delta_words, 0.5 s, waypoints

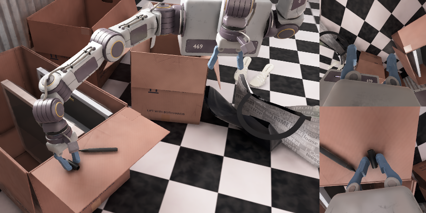R -230 661 554, 22 97 -14, -54 0 -84, 16. L 210 428 739, 0 100 0, -100 0 -3, 72. Camera 1106, 2 63 78, 100 -4 0

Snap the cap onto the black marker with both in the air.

R right 0 close 16 L right 0
